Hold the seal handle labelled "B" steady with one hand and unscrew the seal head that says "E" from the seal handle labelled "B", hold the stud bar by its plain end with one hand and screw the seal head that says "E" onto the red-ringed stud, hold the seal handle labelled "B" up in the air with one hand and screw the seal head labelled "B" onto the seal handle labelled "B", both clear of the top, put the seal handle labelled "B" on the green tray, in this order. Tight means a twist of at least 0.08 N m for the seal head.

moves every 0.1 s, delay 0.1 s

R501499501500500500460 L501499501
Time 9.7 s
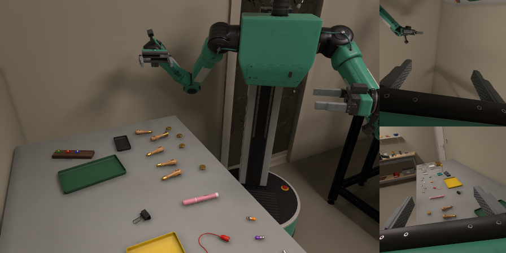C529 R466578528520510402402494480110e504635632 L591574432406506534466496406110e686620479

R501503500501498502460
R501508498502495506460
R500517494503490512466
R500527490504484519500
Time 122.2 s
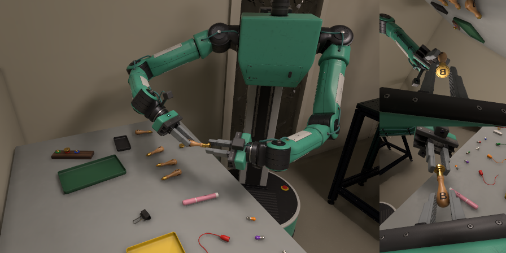C529 R501622444574550455457484411023e443595560 L516620438409509539463520409024e631626484

L501499501446507525500e491499503
L501499501446506525500
L501499502447506524500
L502498502446506524500
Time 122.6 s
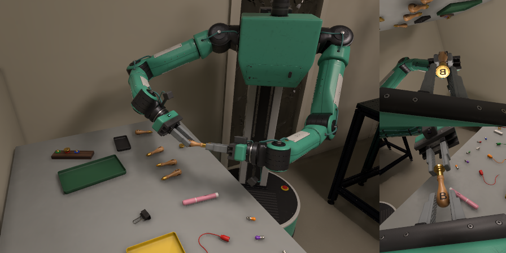C529 R501622444574551456457484411023e443595560 L516620438409508540464439429024e629627485

L502498501457505519500
L501499501478502510500
hold
hold
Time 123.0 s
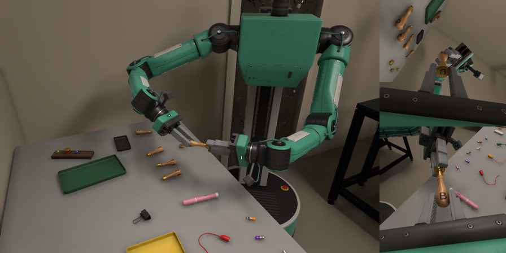C529 R501622444574551456458484411023e443595560 L516620439409509540478408469024e629627486

hold
L502498501500500500510
L502498501500500500508
hold
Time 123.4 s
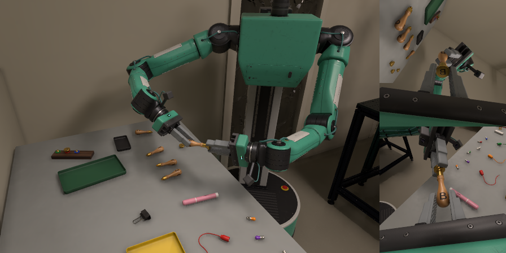C529 R501622444574550456457484411023e443595560 L517620439409509540477408469032e629627485

L501499501
L501499501512499495500
L501499501533497486500
L501499501549495478500e498497499
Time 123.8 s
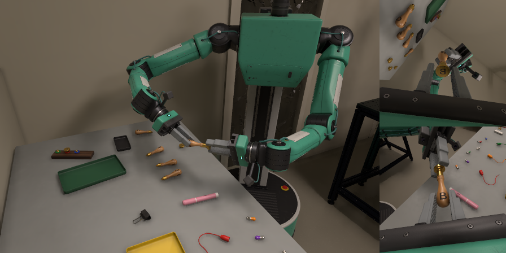C529 R501622444574551456457484411023e443595560 L516620439409508540471418450032e629626485

L501499501554495475500
L501498502555495475500
L502499501555494475500
L502499501555494475500
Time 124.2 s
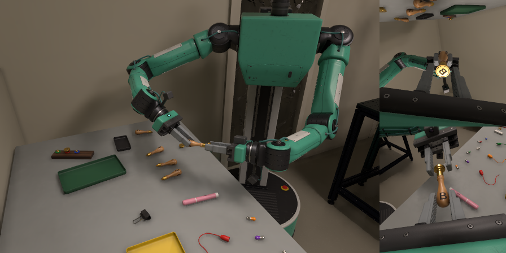C529 R501622444574551456457484411023e443595560 L516620439409509540459490409032e630626484

L501499501555494475500e499498498
L501499501556494475500
L501499501556494475500
L502498501555495475500
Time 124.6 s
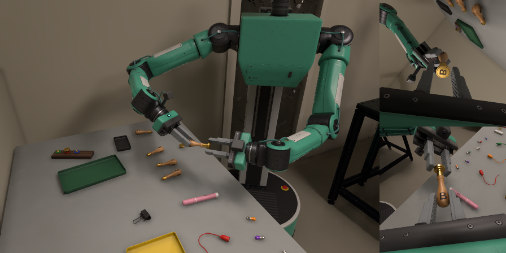C529 R501622444574551456457484411023e443595560 L516620439409509540481577440032e631625483

L501498501555495475500
L501499501555494475500
L501499501555494475500e501497497
L502499501555495475500
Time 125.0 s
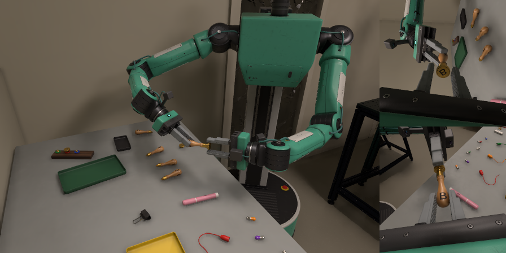C529 R501622444574551456458484411023e443595560 L516620439409509540511599504032e633624482

L502498501555495475500
L502499501555494475500
L501499501555494475500
L501498501555495475500e500495496
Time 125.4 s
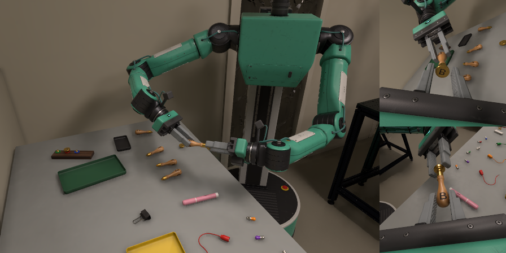C529 R501622444574551456458484411023e443595560 L516620439409508540537557573032e635623480

L502498501555495475500
L501499501555495475500
L502499501555494475500
L502499501555494475500
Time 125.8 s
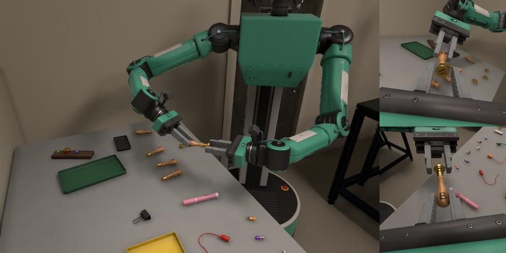C529 R501622444574551456457484411023e443595560 L516620439409509540537474589032e637621478

L502498501555495476500e501494495
L501498501544496481482
L501499501523498490500
hold
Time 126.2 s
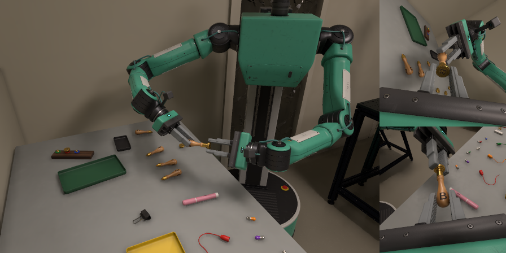C529 R501622444574550456458484411023e443595560 L516620439409508540519421559024e639620476

hold
L501499501488501505500
L501499501468503514500
L501499502452505521500
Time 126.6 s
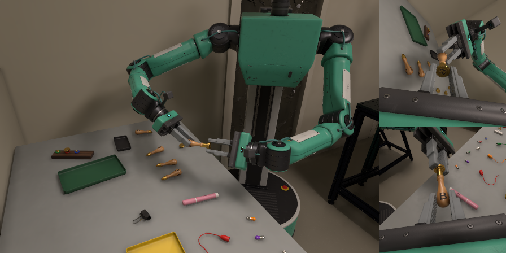C529 R501622444574551456457484411023e443595560 L516620439409508540526436572024e638620477

L501499502446505524500
L501499501446505525500e490505507
L501499501446505525500
L501499501447505524500
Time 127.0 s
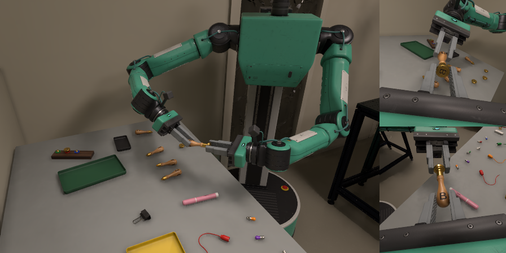C529 R501622444574551456458484411023e443595560 L516620439409509540541526587024e636622479

L501499501447505524500
R501499501500501500500 L501498501447505525500
L501498501446505525500
R501499501 L501498501446505525500e491503505
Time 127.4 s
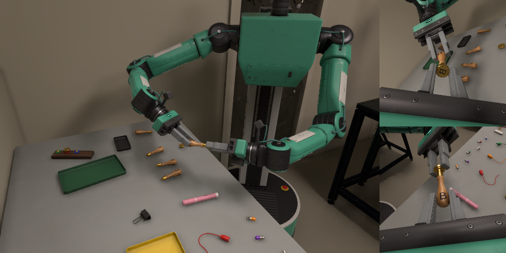C529 R501622444574551455457484411023e443595560 L516620439409509540526589538024e634623481

L501498501447505525500
L501498501447505525500
L501498501447505525500
L501498501446506525500
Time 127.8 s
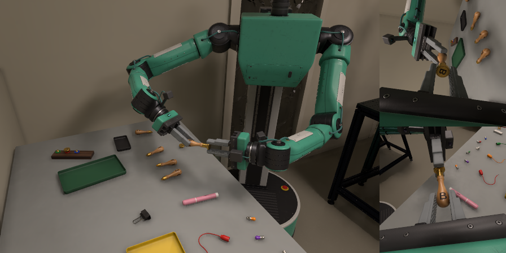C529 R501622444574551455457484411023e443595560 L516620439409509540497596472024e633625482

L501498502447506525500
L501498502446506526500e492501504
L501498502447506525500
L501498502447506525500
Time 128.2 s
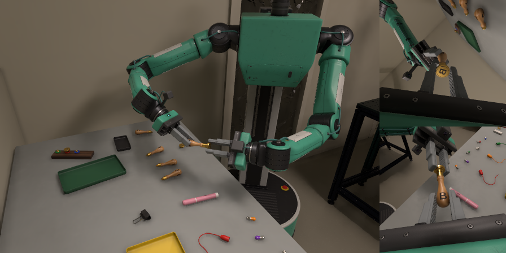C529 R501622444574550455457484411023e443595560 L516620439409509540466534413024e631626484

L501498502447506525500
L501498501446506525500
L501498501446506524500e492499502
L501499502449506523500
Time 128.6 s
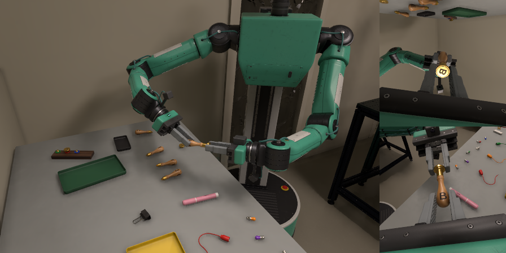C529 R501622444574550455457484411023e443595560 L516620439409509540461452421024e630626485

L501499502455505521500
L501498502462504518500
L501498501470504514500
L501498501477503510500
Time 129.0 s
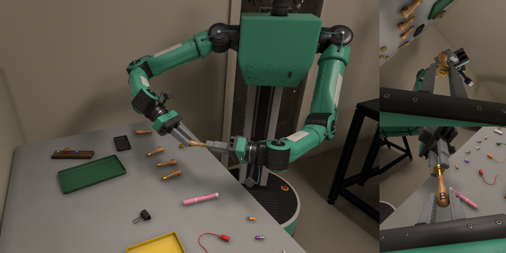C529 R501622444574551455457484411023e443595560 L516620439409508540472416454024e629626486

L501499501484502507500
L501499501490501504500
L501499501496500502500
hold
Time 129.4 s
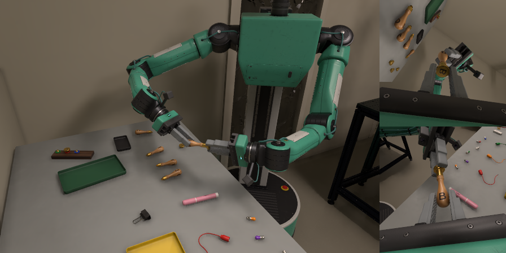C529 R501622444574551455457484411023e443595560 L516620439409509541477408468024e629626485

hold
L501499501491501504500
L501499501484501507500
L501498501488501506500
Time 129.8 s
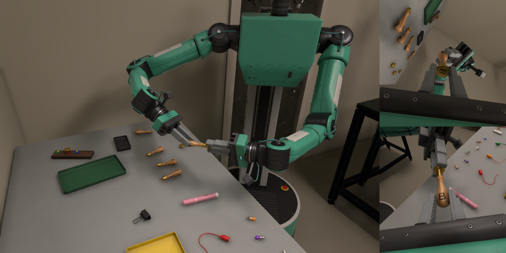C529 R501622444574551455457483411023e443595560 L516620439409509540481404479024e629626486

hold
hold
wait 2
L501499501499500501520
hold
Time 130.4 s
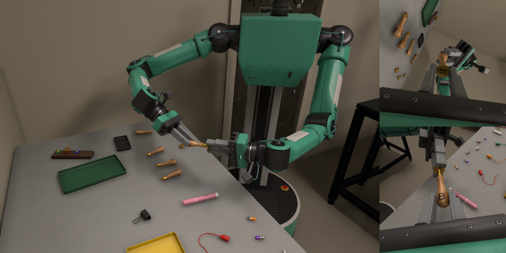C529 R501622444574550455457483411023e443595560 L516620439409509540483403482024e629626486

hold
L502499501
L504498500
R500499501 L509498498
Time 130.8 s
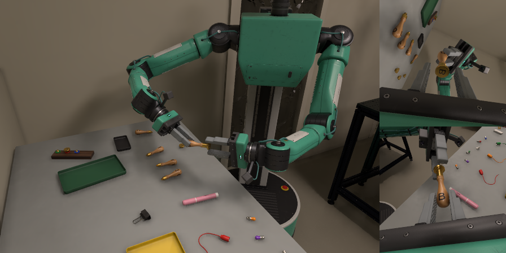C529 R501622444574551455457484411023e443595560 L516620439409508540484403483044e629626486

R497499502500501500500 L517497495499500498516
R493500503501502500500 L526497492497500494500e516499493
R483503504503507501500 L533497491494500487500
R468507504506514503500 L537497492491500480500
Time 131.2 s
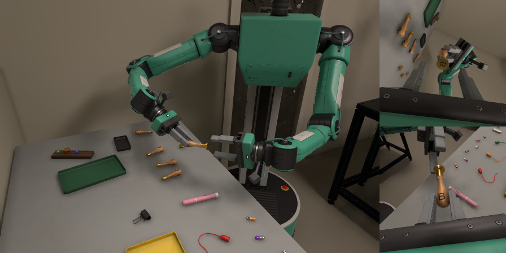C529 R499622445573551454455485412023e442593562 L524619436409515540478404485060e636626483

R453511504509522504500 L539497493489500476500
R443514504511528504500 L539497494488500474500
R437516504510532503500 L534497494489500477500
R436515504509533502500 L525497495492500483500
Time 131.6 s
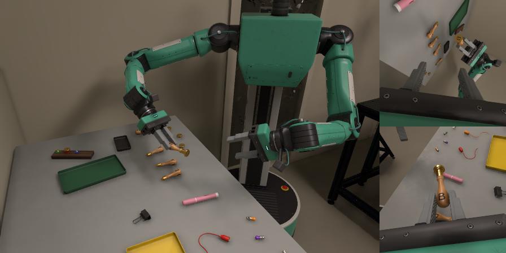C529 R475628446549562439425494434023e438583572 L541618433422553533444417501060e650618473

R436516505507533502500 L515499498496500490500
R435515505505534502500 L507499500
R436514506503534501500
R436513506501534500500
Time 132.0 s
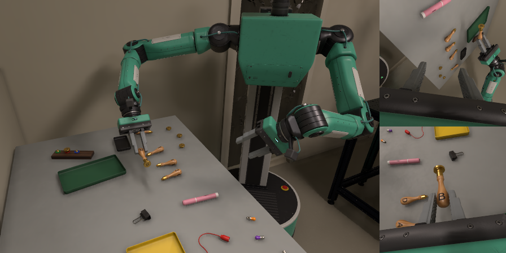C529 R448635448516568429403496475023e437574578 L544618432427561531436423503060e652615471

R435513506499534500500
R436513507497534500500
R436512507496534500500
R439511507494532500500
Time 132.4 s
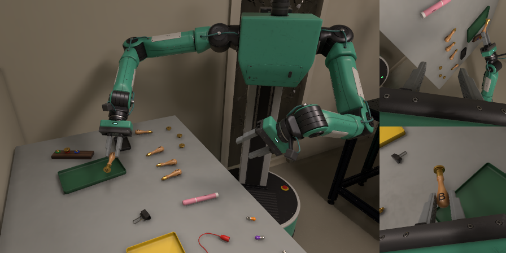C529 R421641451481566427403498523023e437575579 L544618432427561531436423503060e652615471

R450509506494527501500
R465506505495519501500
R480502503496512501500
R492500502
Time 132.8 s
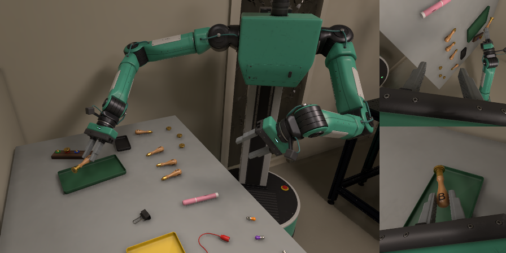C529 R404644452460561431413500550023e438581578 L544618432427561531436423503060e652615471

R499499501
hold
hold
R501502500
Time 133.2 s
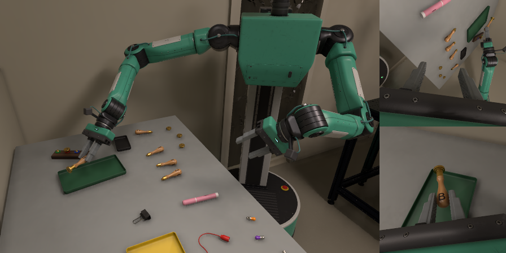C529 R404644452459560431414500551023e438582578 L544618432427561531436423503060e652615471

R501506500e501505495
R501513500
R500517499
R501519499499500500500
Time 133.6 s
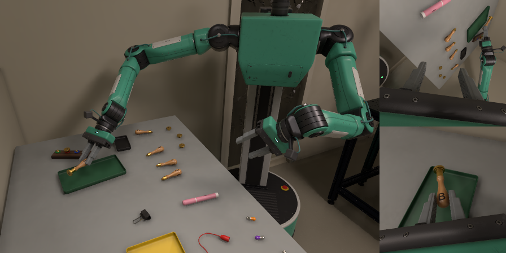C529 R403650452459560431414500551023e439585576 L544618432427561531436423503060e652615471

R501516500
R501512501
R502508501 L502498501
R501504501
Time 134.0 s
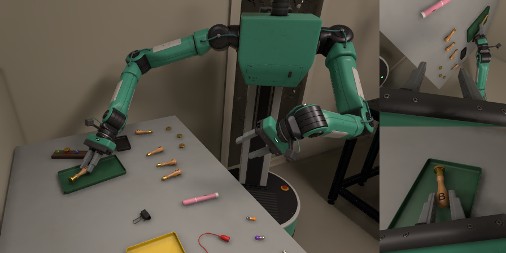C529 R403655452459560431414500551023e440589575 L544618432427561531436423503060e652615471

R501501501
hold
hold
R501500501500500500518
hold
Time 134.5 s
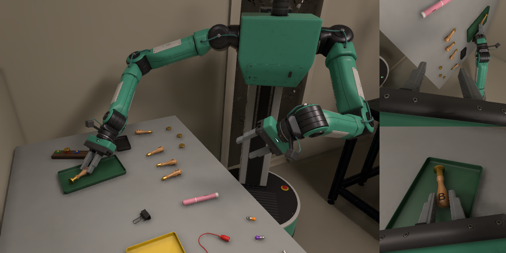C529 R403656451459559431414500551023e440590575 L544618432427561531436423503060e652615471

hold
hold
R502496502
R502492503
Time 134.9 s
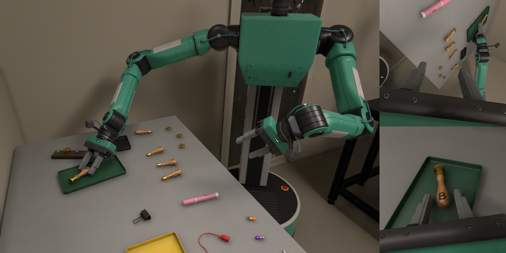C529 R403656452459560431414500551041e440589575 L544618432427561531436423503060e652615471

R503485505
R505477507
R508469513500500500529
R511463520
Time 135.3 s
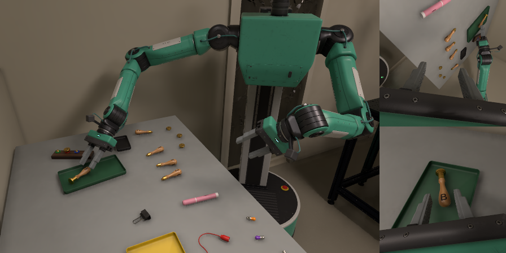C529 R406646455459559431414500551059e438582579 L544618432427561531436423503060e652615471

R514460525
R516460528
R515465525
R511474519
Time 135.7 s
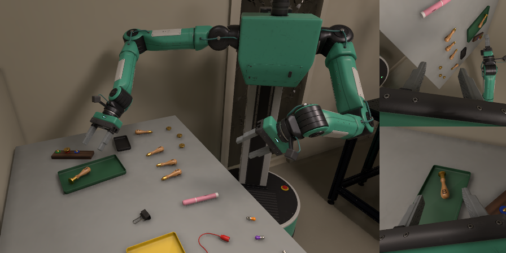C529 R411632464459559431414500551070e436559586 L544618432427561531436423503060e652615471

R507485511
R503494505
hold
hold
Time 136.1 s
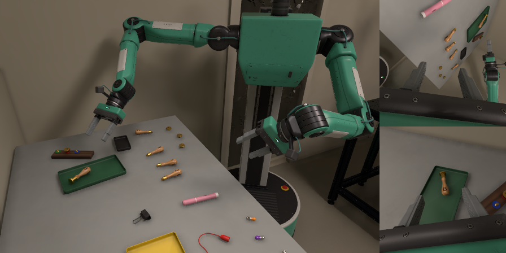C529 R412629466459559431414500551070e437553587 L544618432427561531436423503060e652615471

hold
hold
hold
hold
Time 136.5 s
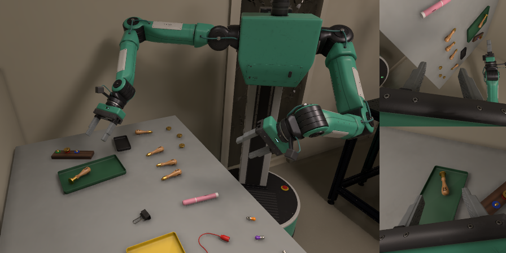C529 R412629466459559431414500551070e437553587 L544618432427561531436423503060e652615471

hold
hold
hold
hold
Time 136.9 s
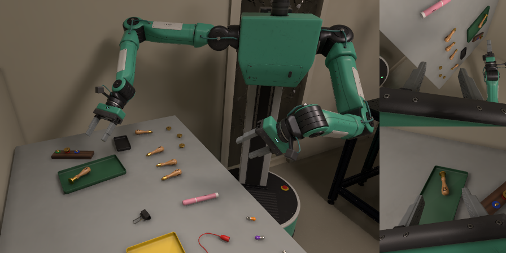C529 R412629466459559431414500551070e437553587 L544618432427561531436423503060e652615471

done
